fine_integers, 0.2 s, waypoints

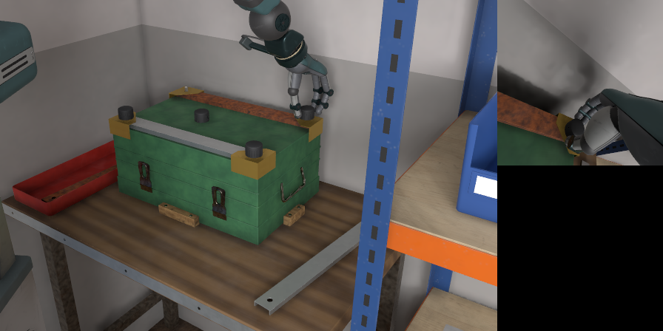R 512 -482 206, 0 0 -100, 67 -75 0, 33, tips 15 23 125, 21 71 125, 4 72 126. Base. Camera -583 -465 634, 88 9 -46, 9 -100 -1
51198,-48173,20586,29337,11202,23,3308,1507,2347,12472,2097,7126,12534,412,7184,12569,0,0,0

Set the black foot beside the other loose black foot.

51192,-48164,20579,29340,11195,11,2361,1507,2847,12472,2097,6626,12534,412,6584,12569,-2,0,-2
